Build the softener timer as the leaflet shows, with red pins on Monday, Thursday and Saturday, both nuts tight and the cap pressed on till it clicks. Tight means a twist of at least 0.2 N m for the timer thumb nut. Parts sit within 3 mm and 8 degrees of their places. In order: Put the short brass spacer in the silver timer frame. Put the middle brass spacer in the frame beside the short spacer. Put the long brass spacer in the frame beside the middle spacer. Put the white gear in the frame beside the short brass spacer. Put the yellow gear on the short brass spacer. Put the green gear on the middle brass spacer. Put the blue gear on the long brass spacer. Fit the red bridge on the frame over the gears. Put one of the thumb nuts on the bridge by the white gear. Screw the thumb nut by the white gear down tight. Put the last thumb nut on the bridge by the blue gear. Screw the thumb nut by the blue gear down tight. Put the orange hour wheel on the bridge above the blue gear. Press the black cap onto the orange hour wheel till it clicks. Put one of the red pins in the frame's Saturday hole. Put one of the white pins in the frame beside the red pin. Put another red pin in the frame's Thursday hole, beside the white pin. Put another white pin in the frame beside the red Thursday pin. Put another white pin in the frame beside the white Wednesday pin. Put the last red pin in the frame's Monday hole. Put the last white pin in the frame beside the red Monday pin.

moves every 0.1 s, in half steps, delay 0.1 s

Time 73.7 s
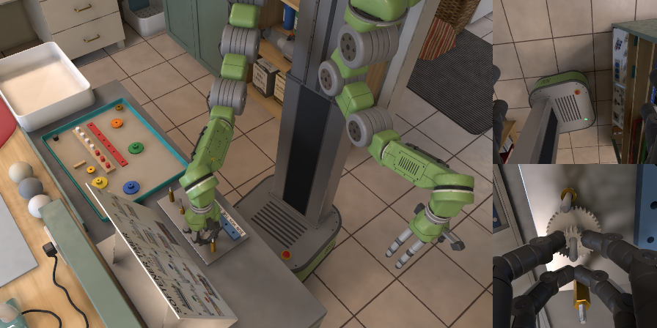C551 R478769407500600500585500553010t518486646i518512646m482504646r482494646e493705482 L617749389500600500414500449126t518574647i518426647m482426647r482574647e589708458

R500510503
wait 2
R499498504t500508497i500488495m500487494r500512495
Rt500503499i500496498m500496498r500504498
Rt500499500i500501500m500501500r500499500
R500494503t500499500i500501500m500501500r500499500
R500480503t500498500i500501500m500502500r500498500
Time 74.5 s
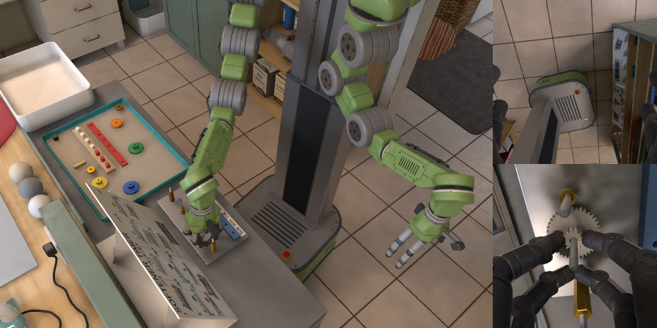C551 R478771406500600500585500553012t518485646i518514646m482505647r482493646e493706482 L617749389500600500414500449126t518574647i518426647m482426647r482574647e589708458

R500462503t500498500i500502500m500502500r500498500
R500444503t500494500i500506500m500507500r500493500
R499432504t500493500i500507500m500514500r500489500
R495426509t500496500i500505500r500490500
R489424517t500499500r500493500
